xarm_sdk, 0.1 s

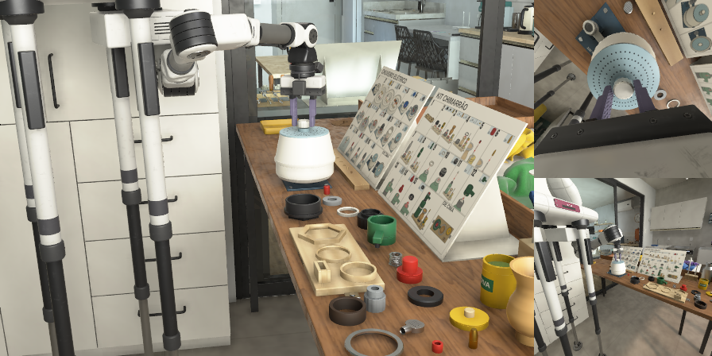R 515 -200 170, 0 0 -100, 72 -69 0, 37. Base. Camera -273 -1662 527, 40 87 -29, 90 -43 -3
arm.set_servo_cartesian([514.8, -199.8, 169.6, 179.9, 0.0, 46.0])
arm.set_gripper_position(287)
base.move(0.0, 0.0, 0.0)

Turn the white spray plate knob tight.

arm.set_servo_cartesian([515.8, -199.9, 169.6, 179.9, 0.0, 52.0])
arm.set_gripper_position(364)
base.move(-0.1, 0.0, 0.0)
